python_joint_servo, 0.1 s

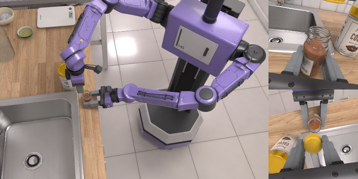R joints 123 38 55 68 84 108 -147, 603 -306 154, -1 0 -100, 72 70 -1, 38. L joints 79 -9 79 61 0 21 79, 595 -288 42, 57 -77 -28, -80 -60 0, 41. Torso joints 735. Camera 983 172 1079, -46 -26 -85, -57 82 6
right.servo_j([2.148, 0.664, 0.960, 1.188, 1.468, 1.879, -2.563])
right.gripper.move(0.038)
left.servo_j([1.375, -0.160, 1.379, 1.061, 0.003, 0.360, 1.371])
left.gripper.move(0.041)
torso.move(0.735)

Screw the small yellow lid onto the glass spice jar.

right.servo_j([2.125, 0.652, 0.970, 1.179, 1.472, 1.855, -2.555])
right.gripper.move(0.028)
left.servo_j([1.375, -0.161, 1.377, 1.060, 0.005, 0.360, 1.371])
left.gripper.move(0.031)
